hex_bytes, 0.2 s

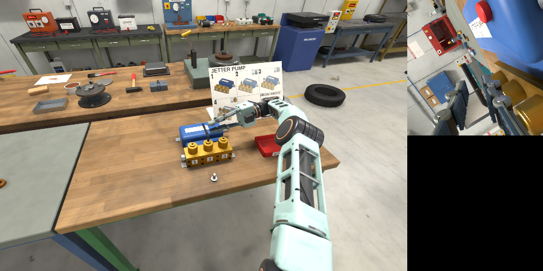R 43 477 613, -93 18 -31, 24 96 -16, 24. Base. Camera 1486, 0 65 76, 100 0 0

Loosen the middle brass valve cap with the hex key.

80C7D67EF598806A7EFFF800800800
